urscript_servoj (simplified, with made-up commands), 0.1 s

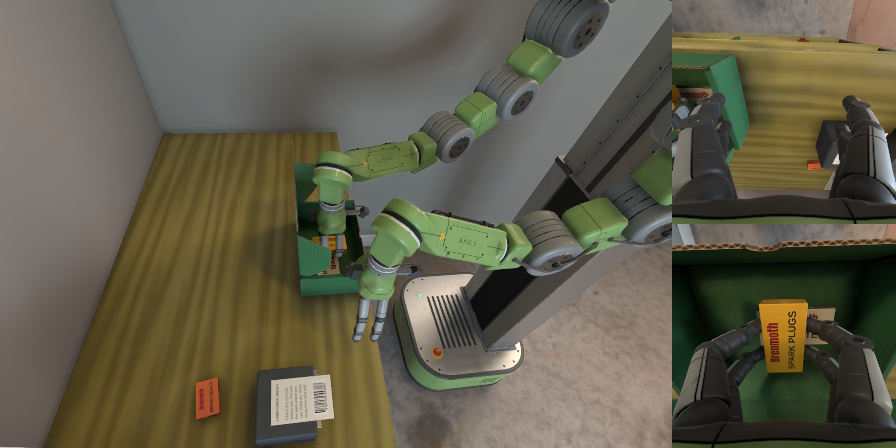R joints -22 32 17 48 139 120 71, 589 6 843, -1 -1 -100, 0 100 -1, 41, tips 18 -28 146, 18 29 146, -18 29 146, -18 -28 146. L joints 2 -7 57 62 48 -131 -44, 547 210 903, 14 0 -99, 0 100 0, 126, tips 19 74 147, 18 -74 147, -18 -74 147, -18 74 147. Torso joints 734. Base. Camera 679 528 1546, -13 -64 -76, -99 12 7
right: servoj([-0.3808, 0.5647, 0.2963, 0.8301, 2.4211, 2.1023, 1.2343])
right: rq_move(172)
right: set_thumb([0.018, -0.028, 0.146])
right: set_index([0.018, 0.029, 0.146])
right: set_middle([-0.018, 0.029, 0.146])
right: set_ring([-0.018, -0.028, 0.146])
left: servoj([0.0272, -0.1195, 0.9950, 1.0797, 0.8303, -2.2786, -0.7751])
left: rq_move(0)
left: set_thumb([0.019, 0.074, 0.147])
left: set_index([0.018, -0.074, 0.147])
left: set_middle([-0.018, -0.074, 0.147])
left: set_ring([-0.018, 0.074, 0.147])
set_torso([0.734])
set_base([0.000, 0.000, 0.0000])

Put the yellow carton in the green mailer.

right: servoj([-0.3740, 0.5880, 0.2314, 0.8089, 2.4857, 1.9899, 1.2900])
right: rq_move(202)
right: set_thumb([0.018, -0.025, 0.145])
right: set_index([0.018, 0.023, 0.145])
right: set_middle([-0.018, 0.024, 0.145])
right: set_ring([-0.018, -0.023, 0.145])
left: servoj([0.0281, -0.1217, 0.9966, 1.0809, 0.8322, -2.2800, -0.7747])
left: set_thumb([0.019, 0.073, 0.147])
left: set_ring([-0.018, 0.073, 0.148])
